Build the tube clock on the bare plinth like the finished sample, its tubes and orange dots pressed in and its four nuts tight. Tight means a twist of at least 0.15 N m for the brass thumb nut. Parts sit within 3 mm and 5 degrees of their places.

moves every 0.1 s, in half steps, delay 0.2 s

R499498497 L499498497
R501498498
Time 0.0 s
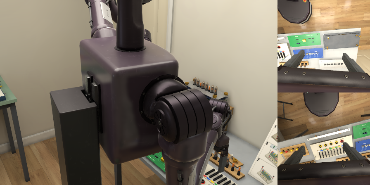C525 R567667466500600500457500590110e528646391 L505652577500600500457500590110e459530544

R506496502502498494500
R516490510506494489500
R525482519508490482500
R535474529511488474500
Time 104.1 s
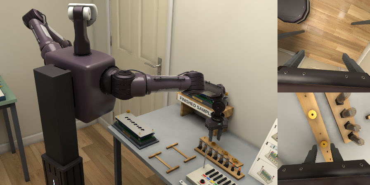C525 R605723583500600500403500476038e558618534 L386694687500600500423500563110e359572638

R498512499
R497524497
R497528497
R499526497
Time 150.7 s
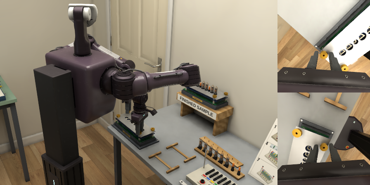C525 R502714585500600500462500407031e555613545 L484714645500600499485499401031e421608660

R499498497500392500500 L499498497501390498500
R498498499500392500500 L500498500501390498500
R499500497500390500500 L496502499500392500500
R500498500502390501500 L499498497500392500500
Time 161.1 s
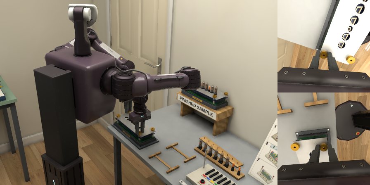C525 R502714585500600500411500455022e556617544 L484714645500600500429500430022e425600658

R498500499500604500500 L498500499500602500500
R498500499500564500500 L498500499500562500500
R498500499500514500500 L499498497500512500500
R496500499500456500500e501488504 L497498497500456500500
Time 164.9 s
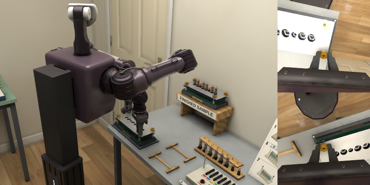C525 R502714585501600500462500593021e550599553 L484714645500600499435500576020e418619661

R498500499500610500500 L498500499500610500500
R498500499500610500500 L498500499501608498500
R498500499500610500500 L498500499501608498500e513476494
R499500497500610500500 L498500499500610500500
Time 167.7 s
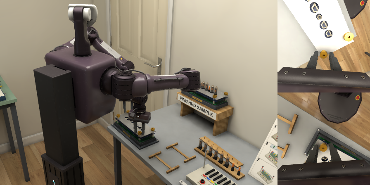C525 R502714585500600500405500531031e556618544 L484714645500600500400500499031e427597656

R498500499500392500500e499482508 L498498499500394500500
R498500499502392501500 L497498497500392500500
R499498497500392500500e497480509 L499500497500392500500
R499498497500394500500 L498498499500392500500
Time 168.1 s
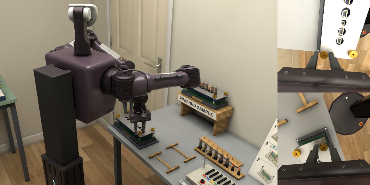C525 R502714585500600500408500460031e555615545 L484714645500600500426500433031e424603659

R498498499500394500500 L498498499501392498500
R498500499500392500500e494480511 L499500497501394498500
R498498499500392500500 L499500497500394500500
R499498497500394500500e495476509 L498498499500392500500e497522503
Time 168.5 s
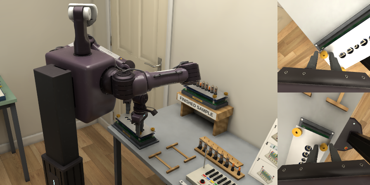C525 R502714585500600500467500406031e554611547 L484714645500600500500500400031e421609661

R499498497502394501500 L498498499500392500500
R498500499502392501500 L499500497500394500500
R499500497500392500500e492476512 L499500497500394500500
R499498497500394500500 L500498500500392500500
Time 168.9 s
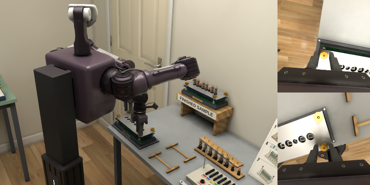C525 R502714585499600500546500411031e553606549 L484714645501600500573499432031e418615661

R498498499500394500500e497496503 L498498499500392500500e506504496
R498500499500392500500 L499498497500392500500
R499500497500392500500e496494505 L501498498500394500500e506498496
R501498498500394500500e501504498 L496500499499394502500e508496496
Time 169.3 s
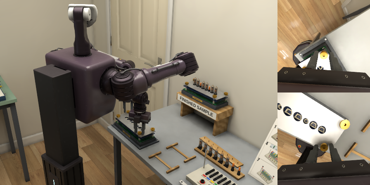C525 R502714585500600499596500474031e552602551 L484714645500600500600500507031e417619661

R498498499500394500500 L498498499500392500500e507502498
R498500499502394501500e500502500 L499500497500392500500e504500499
R498498499502392501500e501506496 L499498497500392500500
R499500497500392500500 L499498497500392500500e504498499
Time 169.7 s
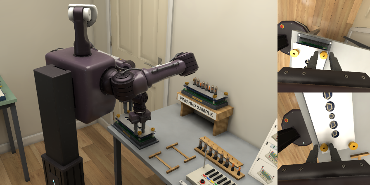C525 R502714585500600499585500552031e551601552 L484714645500600500563500578031e418619661

R501498498500392500500e500502500 L499498497500392500500
R499498497500392500500 L498498499500394500500e507500498
R499500497500394500480 L498500499500392500480e507500498
R498500499500394500500e493486508 L499498497500392500500
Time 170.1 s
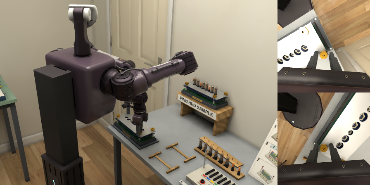C525 R502714585500600500519500598031e551602551 L484714645500600500486500599031e418619661

R498498499500400500500 L497500497500400500500
R499500497500440500500 L498500499500440500500
R499500497500480500500
R498500499500498500500
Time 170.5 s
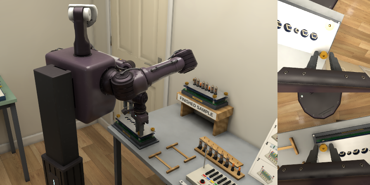C525 R502714585500600500443500582031e550599553 L484714645500600500419500558031e417621661

hold
hold
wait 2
R498500499500546500500 L498500499500546500500e509486499
R498500499500592500500 L498500499500592500500
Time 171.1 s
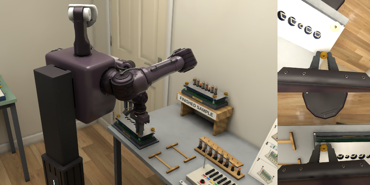C525 R502714585500600500437500577020e550598553 L484714645500600500414500552020e417622661

R498500499500604500500 L498500499500606500500
R498500499500606500500 L498500499500606500500e513480498
R498500499500608500500e507520492 L498500499500608500500
R498500499500608500500 L498500499500608500500
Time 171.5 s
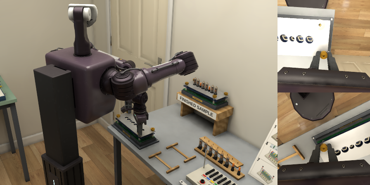C525 R502714585500600500485500599020e551602551 L484714645500600500454500589020e418618661

R498500499500606500500 L498500499500606500500
R498500499500606500500 L498500499500606500500
R499500497500608500500 L498500499500608500500e512472496
R499500497500608500500 L498498499500608500500
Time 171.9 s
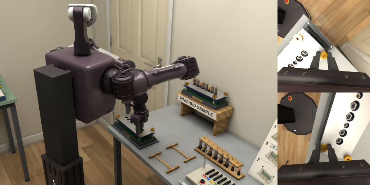C525 R502714585500600500562500578020e553607549 L484714645500600500533500594020e420613661

R497500497500608500500e504518493 L498498499500608500500e508488496
R497500497500606500500 L498498499500608500500e513472492
R497500497500606500500 L498498499500608500500
R496500499500608500500 L498498499500608500500
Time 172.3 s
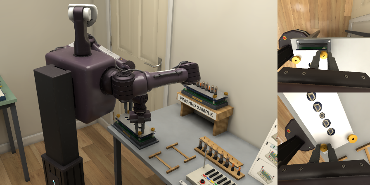C525 R502714585500600500600500507020e555611547 L484714645500600500592500540020e422608660

R496500499500606500500e504514495 L498498499500606500500
R496500499500606500500 L498498499500606500500e510488495
R496498499500608500500 L498498499500608500500e504502499
R496498499500608500500 L498498499500608500500
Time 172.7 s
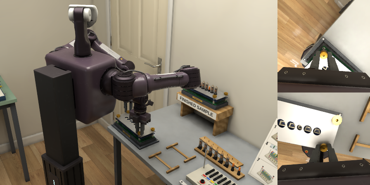C525 R502714585500600500574500432020e555615545 L484714645500600500592500460020e425601658

R496498499500606500500e500502500 L498498499500608500500e505498497
R496498499500606500500e499494504 L498498499500608500500e503502499
R496498499500608500500 L498498499500608500500e502506501
R496498501500608500500e499500504 L498498499500608500500
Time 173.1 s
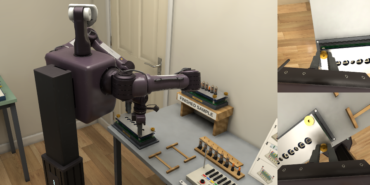C525 R502714585500600500501500400020e556618544 L484715645500600500533500405020e426600657

R496498501500608500500e499494504 L498498499500608500500e503500499
R496498501502608501500 L498498499500608500500e499508502
R496498501502610501500e502506494 L498498499500608500500e503500499
R498498499500604500500e499490504 L498498499500602500500e503502499
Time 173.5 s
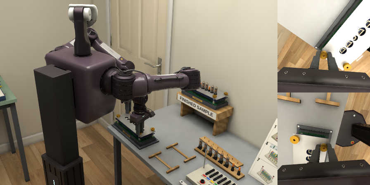C525 R502714585500600500428500431020e555617544 L484715645500600500453500412020e426600657

R499498497500564500500 L498498499500566500500
R497498497500524500500 Le499506502
L498498499500506500500
hold
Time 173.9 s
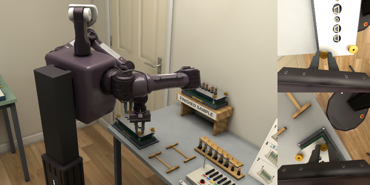C525 R502714585500600501400500491022e555617544 L484715645500600500409500459022e425600657

hold
R496498499500498500510
hold
hold
hold
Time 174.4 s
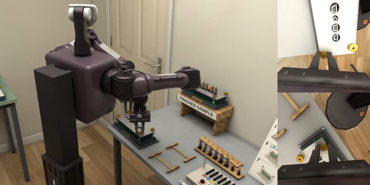C525 R502714585500600501400500493021e555617544 L484715645500600500408500461022e425601658

hold
hold
R501500498500490500500
R501500498500454500500
R498500499500416500500e499482508
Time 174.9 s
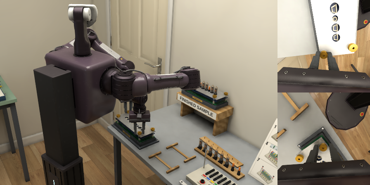C525 R502714585500600501400500493031e555617544 L484715645500600500408500461022e425601658

R498498499500398500500
R498498499500394500500
R497500497500394500500e496482511
R499498497500394500480
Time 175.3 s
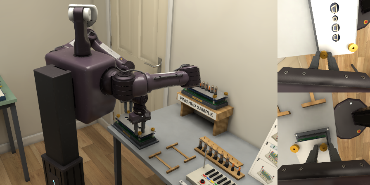C525 R502714585500600501418500442031e555614545 L484715645500600500408500462022e425601658

R500498500500394500500
R498500499500402500500e494482511
R498500499500440500500
hold
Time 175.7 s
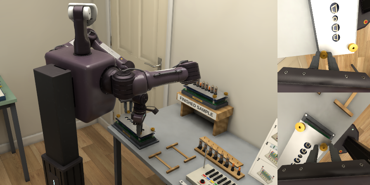C525 R502714585499600500486500401031e554610547 L484715645500600500408500462022e426600658

hold
hold
R498498499
hold
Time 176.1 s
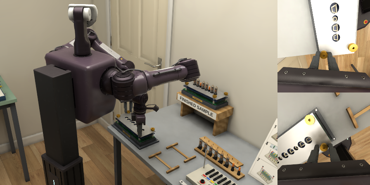C525 R502714585499600499512500401022e554608548 L484714645500600500408500462022e425601658

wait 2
R498498499503544499500
R498498499503588499500
R498498499500602500500e503518491
R500498500500596500500
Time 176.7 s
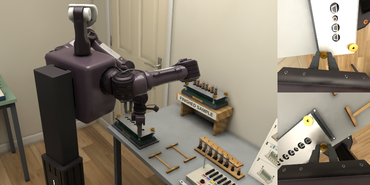C525 R502714585500600500499500400021e554609547 L484714645500600500408500462022e425601658

R501498498500562500500
R499500497500524500500
hold
hold
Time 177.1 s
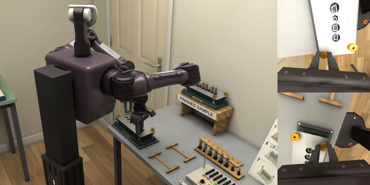C525 R502714585500600501440500420022e555613546 L484714645500600500408500462022e425601658

R498500499500500500514 L498498499500500500514
hold
hold
hold
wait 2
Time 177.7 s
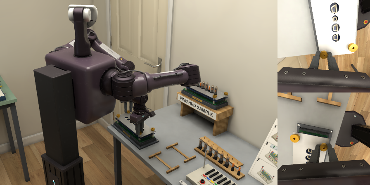C525 R502714585500600501438500422021e555613546 L484714645500600500408500462023e425601658

hold
hold
R499484497500482500500 L499486497500482500500
R501474498500460500500 L497476497500460500500
R502476501500434500500e497472501 L495476496500436500500
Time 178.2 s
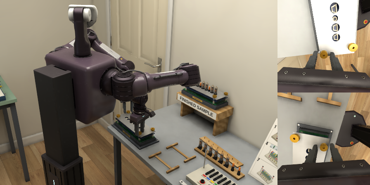C525 R502715585500600500438500422035e555613546 L484714645500600500408500462036e425601658

R504482501500414500500e494468506 L494484494500414500500
R506488502501406498500 L494490494500404500500
R507490504501404498500 L492492493502404501500
R511492504500404500500 L492492491502404501500
